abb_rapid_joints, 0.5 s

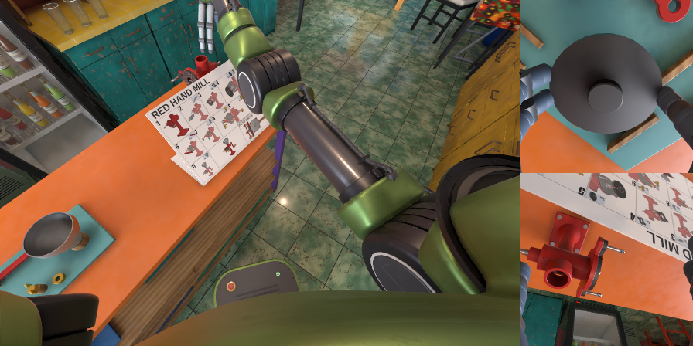R joints -16 83 43 -17 -96 -148, 780 -28 351, -9 9 -99, -93 35 11, 126, tips 0 -75 146, 12 74 147, -12 74 147. L joints 88 60 39 -37 -96 -103, 50 907 61, 5 -7 -100, -99 16 -6, 83, tips 0 50 145, 12 -51 146, -12 -50 146. Torso joints 544. Base. Camera 99 -11 673, 49 -12 -86, -23 -97 0
T_ROB_R: MoveAbsJ [-16.5,82.5,42.8,-17.3,-95.7,-147.9], vmax, fine, tool0;
T_ROB_R: g_MoveTo 126.1;
T_ROB_R: Set_thumb [0.0,-74.9,145.6];
T_ROB_R: Set_index [11.5,73.6,146.7];
T_ROB_R: Set_middle [-11.5,73.6,146.7];
T_ROB_L: MoveAbsJ [87.8,60.2,39.0,-36.8,-95.8,-103.4], vmax, fine, tool0;
T_ROB_L: g_MoveTo 83.0;
T_ROB_L: Set_thumb [0.0,49.6,145.1];
T_ROB_L: Set_index [11.5,-50.7,146.4];
T_ROB_L: Set_middle [-11.5,-50.3,146.4];
Set_torso [544.1];
Set_base [0.0,0.0,0.0];

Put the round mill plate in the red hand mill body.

T_ROB_R: MoveAbsJ [-16.5,82.4,43.2,-17.3,-95.9,-147.9], vmax, fine, tool0;
T_ROB_L: MoveAbsJ [75.6,59.6,41.9,-31.5,-103.3,-103.7], vmax, fine, tool0;
T_ROB_L: g_MoveTo 68.0;
T_ROB_L: Set_thumb [0.0,27.2,143.3];
T_ROB_L: Set_index [11.5,-32.8,145.5];
T_ROB_L: Set_middle [-11.5,-32.4,145.5];
Set_base [-0.1,0.0,0.0];
